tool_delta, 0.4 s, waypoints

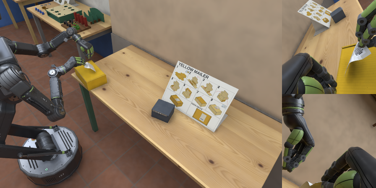R -435 827 1210, 71 47 52, 37 -88 29, 0, tips 15 40 124, 20 49 125, 4 50 124, -12 46 121, -27 49 109. L -418 851 1322, 13 98 -15, -90 18 41, 0, tips 15 -41 124, 21 -51 125, 4 -49 125, -13 -51 121, -27 -53 109. Base. Camera 1808, 0 69 72, 100 0 0

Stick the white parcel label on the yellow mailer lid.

R498500502500501500501t503507498i500492497m500500500r500500499l500500500 L500499501500500500500t500497499i500503499m500501499r500499500l500500500 B500500500
